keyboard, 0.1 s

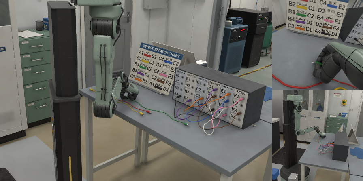R -26 832 1924, -20 91 35, 87 0 49, 0, tips 22 41 128, 25 67 130, 8 52 83, -13 48 74. Base. Camera 831, 2 37 93, 100 -4 0

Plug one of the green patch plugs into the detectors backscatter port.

> middle 0 0 -1 ring 0 1 -1
